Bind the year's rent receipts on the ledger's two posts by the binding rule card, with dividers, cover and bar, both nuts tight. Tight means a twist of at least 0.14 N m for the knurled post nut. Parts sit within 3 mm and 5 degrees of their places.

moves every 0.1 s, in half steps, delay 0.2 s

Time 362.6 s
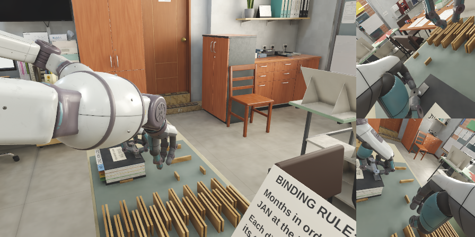C521 R485605433496600507546496589014t521541653i533575654m509575654e428520308 L457623482506600500400506497009t524463633i526424635m509444578e344534553

L500502500t501498500i501503499
Lt500500501i500501500
L499498499499498501500t500501500i500499500
L499494499
L499488499t500501499i500499499
L496484499t500502500
L493480499500500503500t500505500i499495500m500500501
L493482499500500506500t500508501i499490500m500501506
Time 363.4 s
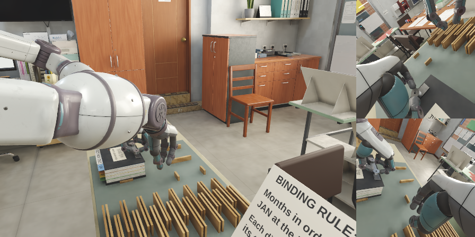C521 R485605433496600507546496589014t521541653i533575654m509575654e428520308 L457621482505600500400505496012t524465633i526422635m509444578e344533553

L493486499500500506500t500510501i498488500m500500507
L489492498500500506500t498510506i498488502m500500507
L487494496500500506500t496510512i498491507m500500507
L488496495500500506500t497510516i497492512m500501506
L490500496499500507500t499509514i498493516m500501505
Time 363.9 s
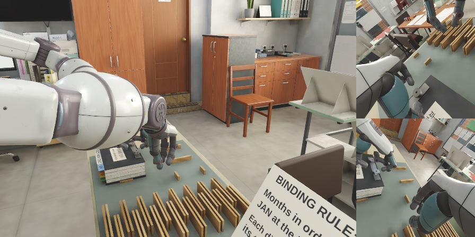C521 R485605433496600507546496589014t521541653i533575654m509575654e428520308 L454618481501600500400501496031t523477637i524408636m509444586e344531554

L491502497499500507500t503506508m500501503
L493502499t502502504
Li500497502m500500501
Lt501500500
hold
